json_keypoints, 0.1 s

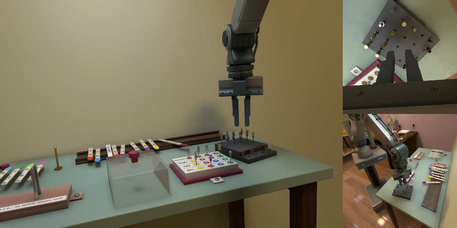R 658 97 91, 0 0 -100, -19 -98 0, 16. Camera -25 176 232, 97 16 -16, 15 -99 -8
{"arm": {"points": [657.9, 96.4, 210.8, 661.0, 114.1, 90.8, 654.1, 79.0, 90.8]}}

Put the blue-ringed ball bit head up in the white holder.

{"arm": {"points": [675.5, 68.5, 204.8, 678.7, 86.3, 84.8, 673.5, 50.8, 84.8]}}
